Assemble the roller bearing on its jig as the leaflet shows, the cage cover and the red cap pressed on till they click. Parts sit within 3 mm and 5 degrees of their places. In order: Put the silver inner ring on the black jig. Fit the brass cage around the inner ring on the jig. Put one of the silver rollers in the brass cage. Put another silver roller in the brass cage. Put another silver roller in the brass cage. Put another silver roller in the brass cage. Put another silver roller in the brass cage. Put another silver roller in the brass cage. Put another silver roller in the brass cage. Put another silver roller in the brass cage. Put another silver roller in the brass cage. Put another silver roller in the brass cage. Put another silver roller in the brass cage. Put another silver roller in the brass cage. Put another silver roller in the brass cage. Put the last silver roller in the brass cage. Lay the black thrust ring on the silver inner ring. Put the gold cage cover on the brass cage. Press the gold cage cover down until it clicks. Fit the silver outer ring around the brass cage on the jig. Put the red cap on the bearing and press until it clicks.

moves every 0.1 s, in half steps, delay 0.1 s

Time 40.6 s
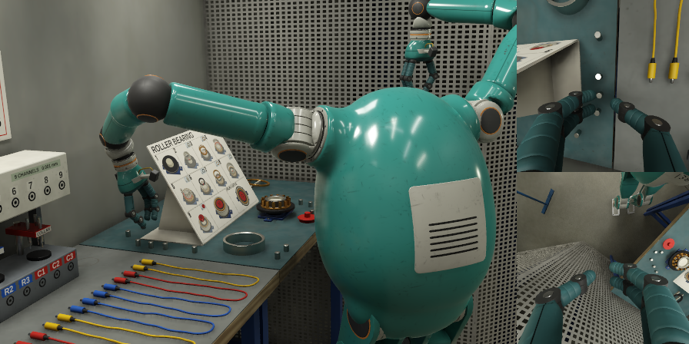C514 R617552705500600501405500469019t500481645i512517646m488517646e677505662 L421622633524596514467522408019t500519646i512482647m488482647e444540568

L416506543495466491500
L429508558493466490500
L458510575493464492500e486538586
L490512588493466492500
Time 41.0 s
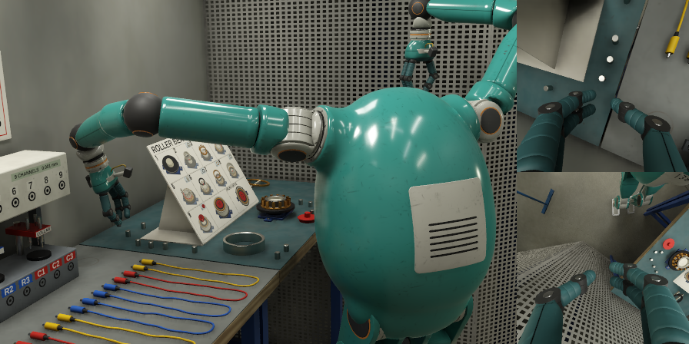C514 R616552705500600501405500469019t500481645i512517646m488517646e677505662 L404624644528595516494519402019t500519646i512482647m488482647e439550586

L510518582494472493500
L516530565495478496500
L512536541496486498500
L506534520498492499500
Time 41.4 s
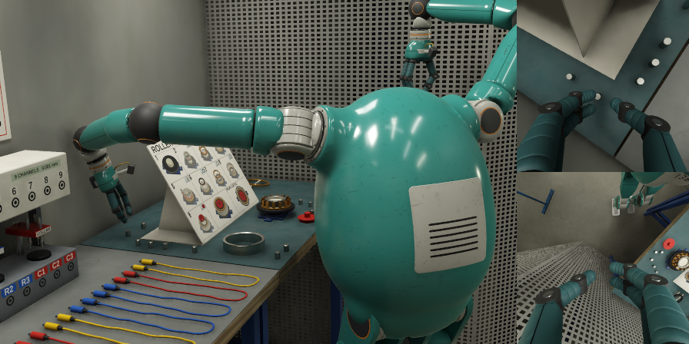C514 R617552705500600501405500469019t500481645i512517646m488517646e677505662 L406630661529594517514514402019t500519646i512482647m488482647e439556598

L502520505
hold
hold
L500500500
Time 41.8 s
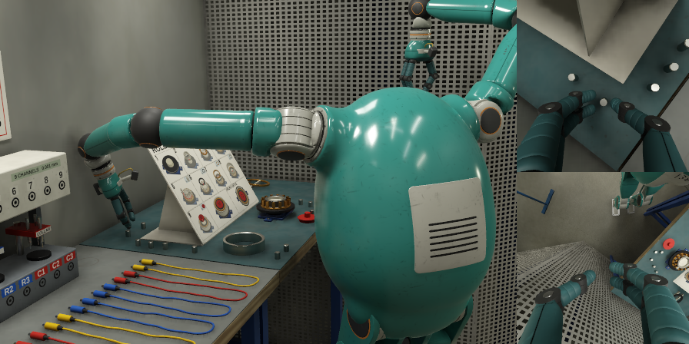C514 R617552705500600501405500469019t500481645i512517646m488517646e677505662 L406632662529594518516513402019t500519646i512482647m488482647e439557599

L500502500
L502510501
L504520502
L504524502
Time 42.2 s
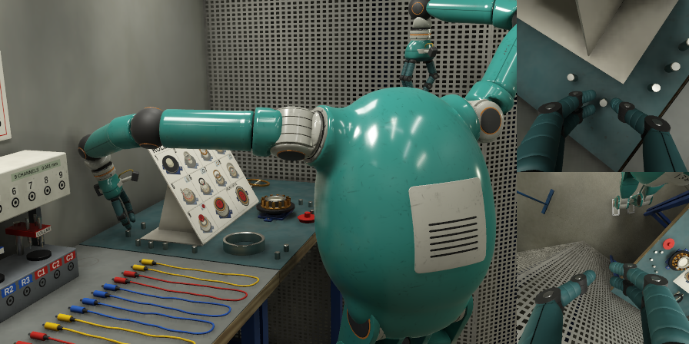C514 R617552705500600501405500469019t500481645i512517646m488517646e677505662 L407634662529594518516513402019t500519646i512482647m488482647e439558599

L500522500
L499518502
L499514502
hold
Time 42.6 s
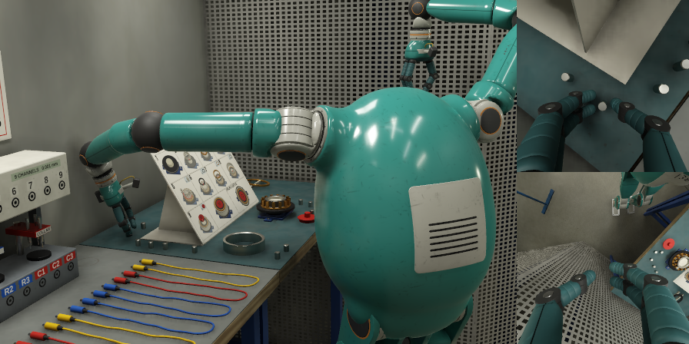C514 R617552705500600501405500469019t500481645i512517646m488517646e677505662 L407639662529594518516513402019t500519646i512482647m488482647e439560600

hold
Lt500495500i500505500m500504500
Li500506500m500505500
Lt500494500i500506500m500505500
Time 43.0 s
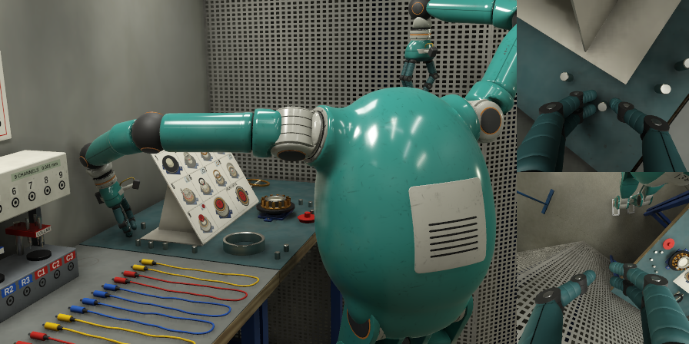C514 R617552705500600501405500469019t500481645i512517646m488517646e677505662 L407639662529594518516513402013t500516646i512486647m488485647e439560600

Lt500494500i500506500m500505500
Lt500494500i500506500m500505500
Lt500500499i500506500m500500499
Lt500497499i500502499m500503499
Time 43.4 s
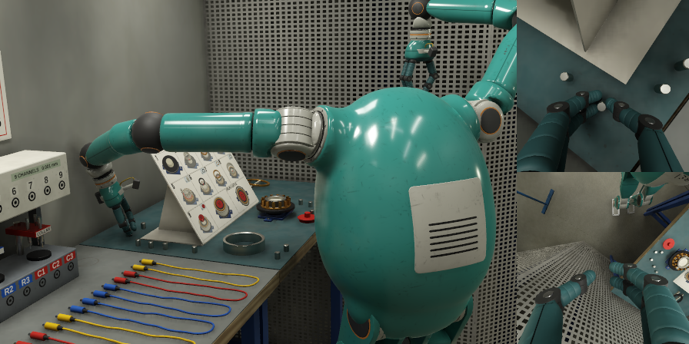C514 R617552705500600501405500469019t500481645i512517646m488517646e677505662 L407639662529594518516513402006t500513646i512493647m488486647e439560600

Lt500494497i500502498m500506498
Lt500493497i500502498
Lm500507498
Lt500495498
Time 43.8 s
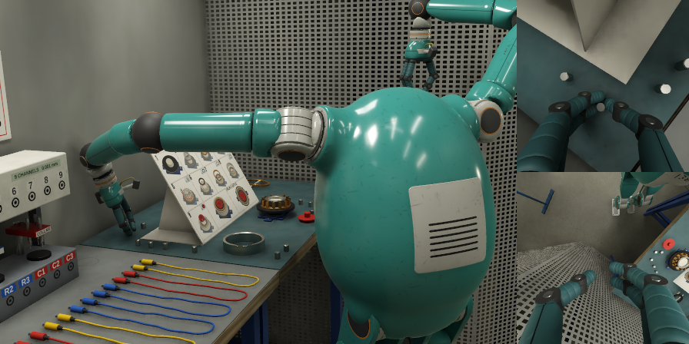C514 R617552705500600501405500469019t500481645i512517646m488517646e677505662 L407639662529594518516513402003t500510645i512495645m488486647e439560600

Lm500508497
hold
hold
L500492500
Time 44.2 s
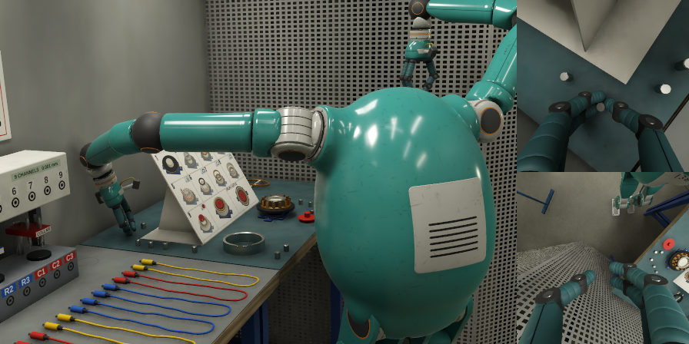C514 R617552705500600501405500469019t500481645i512517646m488517646e677505662 L407639662529594518516513402002t500510645i512495645m488486647e439560600

L499482497
L495458487501506498500
L492442470501512498500
L483448441502516501500
